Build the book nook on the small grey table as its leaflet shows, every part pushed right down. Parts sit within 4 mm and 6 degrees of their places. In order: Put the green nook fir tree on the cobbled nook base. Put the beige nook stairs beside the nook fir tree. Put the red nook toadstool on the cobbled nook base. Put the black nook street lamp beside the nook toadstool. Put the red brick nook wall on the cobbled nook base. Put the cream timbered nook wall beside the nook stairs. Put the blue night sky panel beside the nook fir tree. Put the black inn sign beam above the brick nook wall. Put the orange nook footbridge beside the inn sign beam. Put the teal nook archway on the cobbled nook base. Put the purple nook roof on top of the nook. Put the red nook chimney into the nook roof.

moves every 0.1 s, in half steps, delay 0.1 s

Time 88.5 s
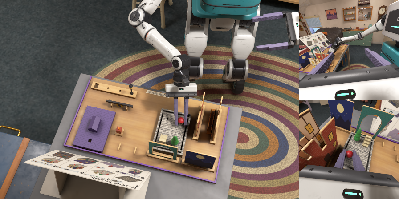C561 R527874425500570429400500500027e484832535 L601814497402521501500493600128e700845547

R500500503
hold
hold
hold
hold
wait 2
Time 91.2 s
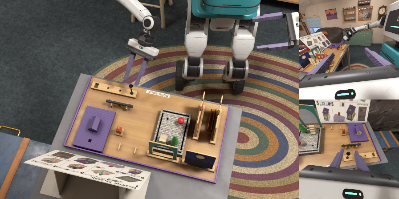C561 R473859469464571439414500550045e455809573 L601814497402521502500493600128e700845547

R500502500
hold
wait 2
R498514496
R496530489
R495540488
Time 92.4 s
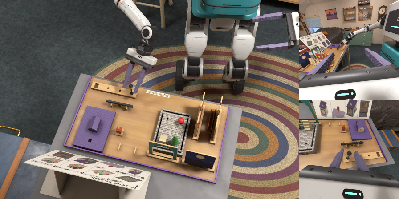C561 R471870466464571439414500550045e457814571 L601814497402521501500493600128e700845547

hold
R500500500500500500460
R500500500500500500460
R500500500500500500460
R500500500500500500465
hold
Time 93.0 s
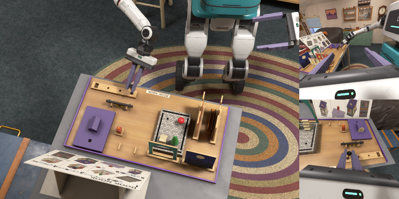C561 R471870466464571439414500550017e457814571 L601814497402521502500493600128e700845547

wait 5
R500488500
R501474498
R510458490500496500500
R525452479500490500500
R546460460501480498500
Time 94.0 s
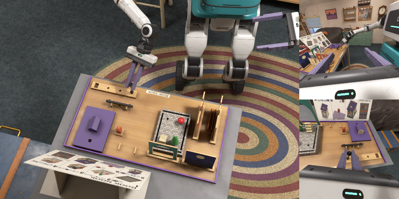C561 R473863465465571438413500548017e456813569 L601814497402521502500493600128e700845547

R561476447500470500500
R564488444498464499500
R561492447498462499500e509504474
R558492452498462499500
R558492454498462499500
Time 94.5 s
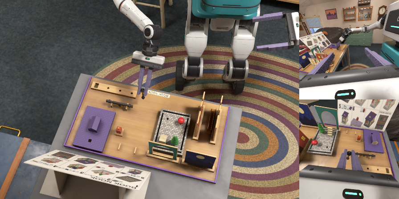C561 R489858451485571431402500521017e460816561 L601814497402521501500493600128e700845547

R558494454498462499500
R558494454500464500500
R560496451500464500500
R563496451498464499500
R559500453498472499500
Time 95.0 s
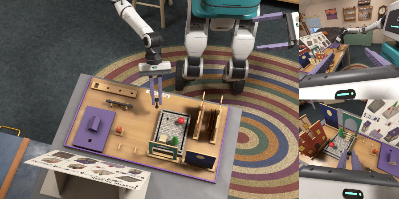C561 R505856438510571430401500486017e465819550 L601814497402521501500493600128e700845547

R551506459499480502500
R530516476499490502500
R509522492
R499518502
hold
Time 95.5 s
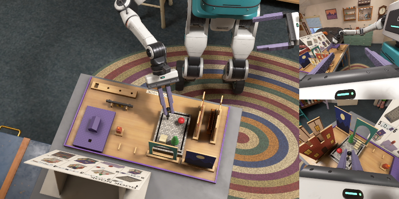C561 R514860431519570432404500474017e469822545 L601814497402521501500493600128e700845547

hold
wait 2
R501502498
R501504498
R501508498503498500500
R501510498
